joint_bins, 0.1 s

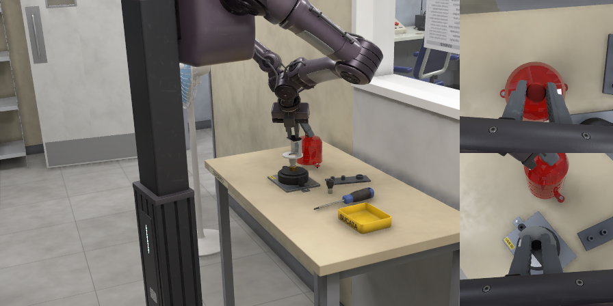R joints 51 19 -96 98 -33 -47 -90, 394 110 947, 36 38 -85, 72 -69 -1, 12. L joints 72 47 -119 91 -21 -22 -76, 529 209 905, 44 -16 -89, -33 -94 0, 25. Torso joints 921. Base. Camera -651 -1378 1476, 45 84 -31, 87 -49 -5

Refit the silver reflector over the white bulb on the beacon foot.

128 128 127 126 130 129 127 1 128 128 128 128 128 128 128 1 128 128 128 128
